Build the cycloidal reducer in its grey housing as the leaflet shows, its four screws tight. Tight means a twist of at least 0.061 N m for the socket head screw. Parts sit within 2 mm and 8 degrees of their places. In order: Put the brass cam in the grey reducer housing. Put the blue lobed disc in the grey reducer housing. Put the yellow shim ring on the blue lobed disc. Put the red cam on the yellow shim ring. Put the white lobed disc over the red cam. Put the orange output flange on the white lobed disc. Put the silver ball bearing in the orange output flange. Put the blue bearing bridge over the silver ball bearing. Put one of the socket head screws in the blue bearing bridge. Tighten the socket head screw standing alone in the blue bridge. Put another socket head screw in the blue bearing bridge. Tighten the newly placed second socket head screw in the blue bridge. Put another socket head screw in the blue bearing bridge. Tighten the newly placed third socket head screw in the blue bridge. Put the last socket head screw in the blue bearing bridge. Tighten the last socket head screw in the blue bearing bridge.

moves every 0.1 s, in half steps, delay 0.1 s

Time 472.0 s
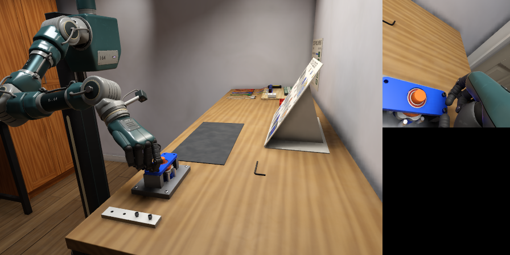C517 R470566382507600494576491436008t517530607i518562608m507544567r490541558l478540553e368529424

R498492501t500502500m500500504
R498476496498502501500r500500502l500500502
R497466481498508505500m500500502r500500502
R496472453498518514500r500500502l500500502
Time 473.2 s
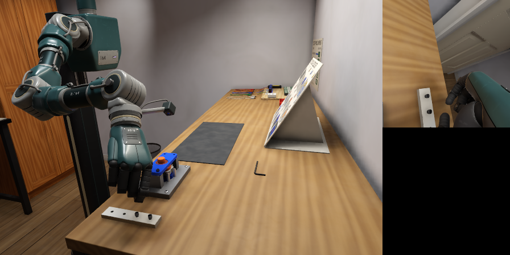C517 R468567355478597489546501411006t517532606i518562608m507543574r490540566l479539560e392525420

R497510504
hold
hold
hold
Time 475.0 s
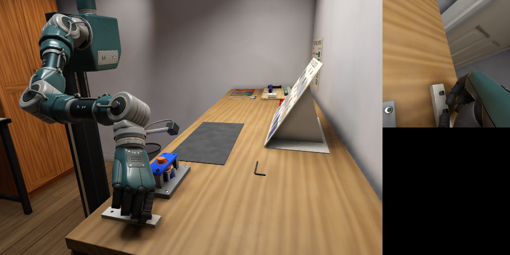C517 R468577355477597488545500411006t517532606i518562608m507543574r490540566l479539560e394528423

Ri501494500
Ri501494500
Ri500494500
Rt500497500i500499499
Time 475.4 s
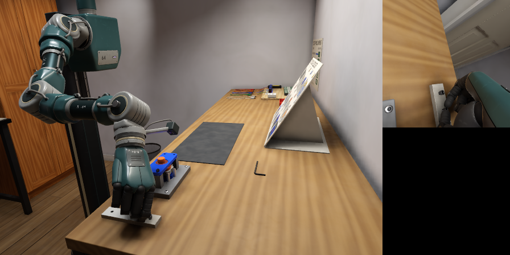C517 R468577355477596488545500411000t517536607i519556609m507543574r490540566l479539560e394528423

Rt501500498i501498497m500500499r500500499l500500499
Rt501505496i501495496m500500497r500500497l500500497
Rt501507496i501494496
Rt500505498m500500497r500500497l501500497
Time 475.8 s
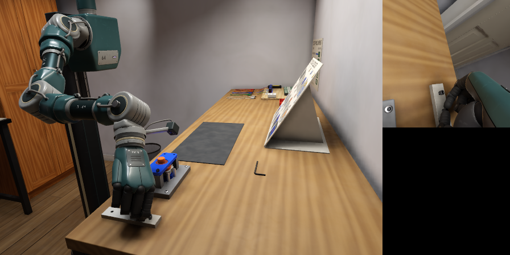C517 R468577355477596488545500411000t518535605i519554607m507543573r490540565l479539559e394528423

Rt500503499i501495498m500500497r500500497
R499494503t500502500i501496499m500500497r500500497l501501498
R498490501m500500497r500500497l500500498
R498484501m500500497r500501498l500500498
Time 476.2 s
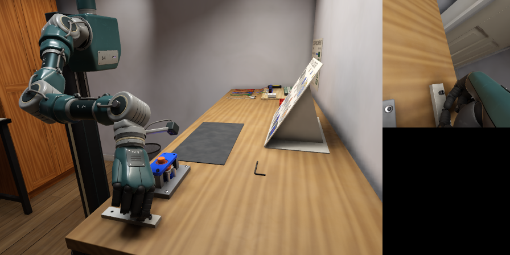C517 R468577355477596488545500411000t518535606i519554608m507543569r490540561l479539555e394528423

R499480503500496500500t500503499i500496498l500501498
R497464504503482496500
R496448506505468493500m500501499r499501499l500501499
R500434518504460491500t500504499i501495497
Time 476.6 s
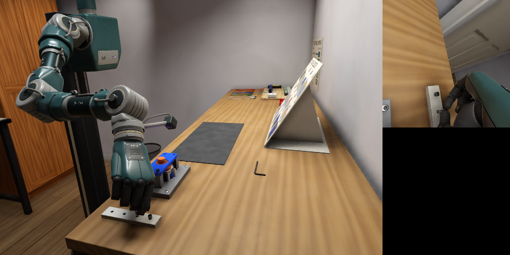C517 R468572355478597487550500413000t518535606i519554608m507543566r490541559l479540553e392526421

R509432536506458490500t500505498m500501499r500501499
R517446556507458492500t500506498i501494496m500501498r500501498l500501499
R523464569508458494500t500506497i501493495
R525482577509458495500t501507497i502492495r500501498e478490496
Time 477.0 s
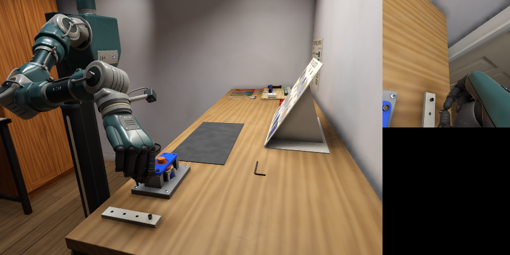C517 R470559362488598486574499433000t518535606i519554608m507545564r490542558l478541552e382522418

R527490580510458493500t501508496l500500499
R526496583511458495500
R527498580511458495500i500491494
R527500580512458496500t500507497m500500499
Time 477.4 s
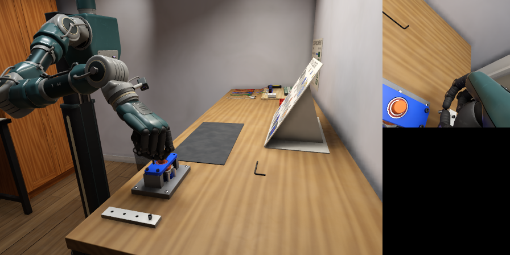C517 R476557379496599490591500459000t518536606i521554609m507545563r490543556l478542551e378521417

R527502580512460496500
R526502574510460497500
R523506567510462497500
R515514548506476499500
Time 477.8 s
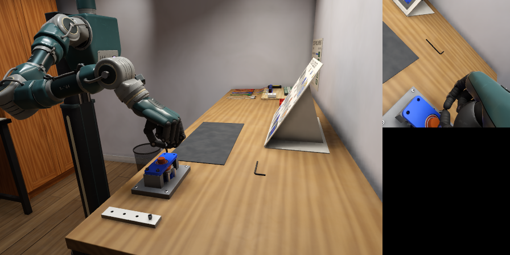C517 R482558395500600497599500489000t518536606i519554608m507545562r490543556l478542551e380522418

R510518529t500505498i501493496
R505514513502498499500t500504498i501494496
Rt500503499i501495497m500500501
R496502502m500499502r500500501l501500501
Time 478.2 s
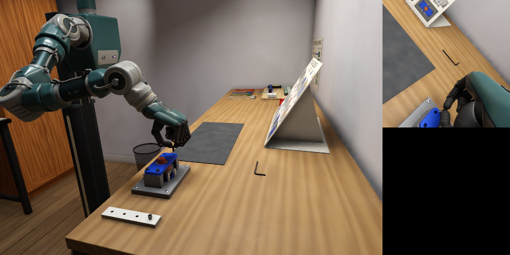C517 R485561403500600500600500500000t518535606i519554609m507545562r490543556l478542551e382524420

hold
R499500503t500504498r500500502l501499501
hold
hold
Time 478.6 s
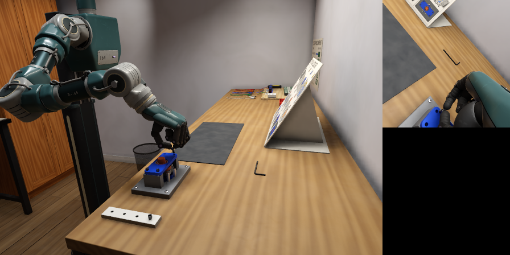C517 R484562402501600500600499500000t518535607i519552608m507544564r490543557l479541552e381525420

hold
R499500503
R500504504499500503500
R500506504
R500504504
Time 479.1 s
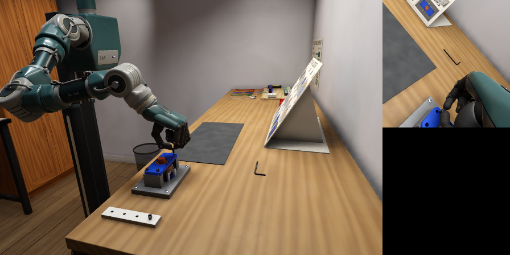C517 R485562403500600500600500500000t518535607i519552608m507544564r490543558l479541552e382525420

R499504503
R499504503
R499498503t500505498i501495497m500500501
Rm500501500r500500499l500501500
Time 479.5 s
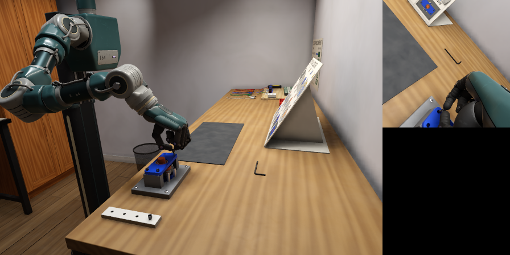C517 R485563403500600500600500500000t518535607i519552607m507544564r490543558l479541552e382525420

Rt500506497m500501499l500501499
Rr500500498
hold
hold
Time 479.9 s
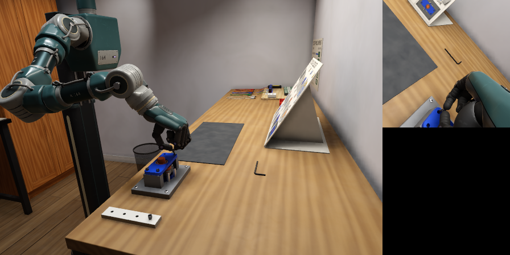C517 R485563403499600500600501500000t518535607i519552607m507545564r490543557l478542551e382525420

Rt500505497i501497498
Rr500500501l500500501
R496496502m500500501
Rt500505498
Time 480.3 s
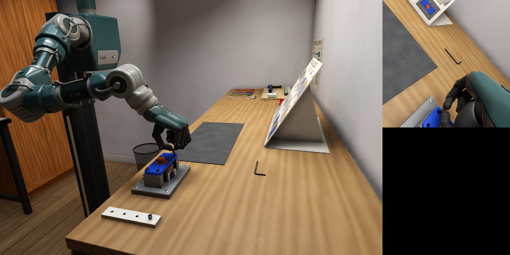C517 R485563403499600500600501500000t518535607i520552607m507545564r490543557l478542551e382525420

R499492503
R499490503
R499492503
R499496503
